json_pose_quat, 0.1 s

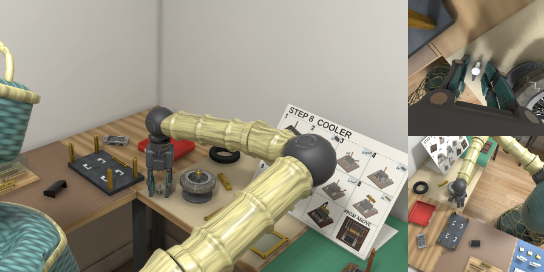R 703 -98 19, 0 0 -100, 22 -98 0, 35. Camera -397 -453 820, 87 18 -47, 23 -97 6
{"arm": {"position": [0.703, -0.098, 0.019], "rotation": [0.001, 0.994, 0.111, 0.002], "gripper": 0.035}}

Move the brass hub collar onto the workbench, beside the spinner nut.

{"arm": {"position": [0.703, -0.098, 0.032]}}
